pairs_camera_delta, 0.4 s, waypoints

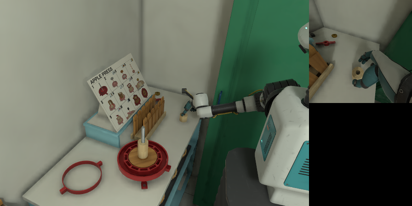R 187 49 1430, -45 63 63, 40 -49 77, 62, tips 15 8 124, 24 85 125, 7 86 125, -10 40 66, -21 39 59. Base. Camera 1727, 3 -84 -55

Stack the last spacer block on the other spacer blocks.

position x=-2 y=+31 z=+21 rotation rx=+0.4 ry=+0.3 rz=+0.3 grip=+1 thumb thumb_x=+0 thumb_y=+0 thumb_z=+0 index index_x=+0 index_y=+0 index_z=+0 ring ring_x=+0 ring_y=+0 ring_z=+0 little little_x=+0 little_y=+0 little_z=+0 | base forward=+0 left=+0 turn_left=+0.0
